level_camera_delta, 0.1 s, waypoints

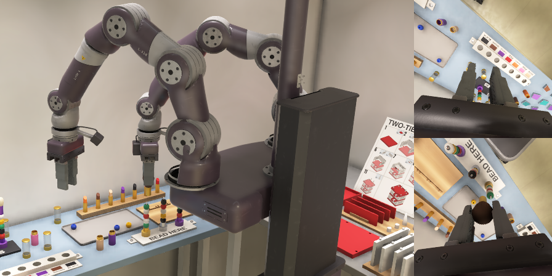R -136 717 1686, 0 100 1, 16 1 -99, 33. L -333 660 1502, 1 100 0, -41 0 -91, 26. Base. Camera 902, 2 33 94, 100 -5 0

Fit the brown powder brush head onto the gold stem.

R494500482499495501496 L500500501501500501500 B500500500
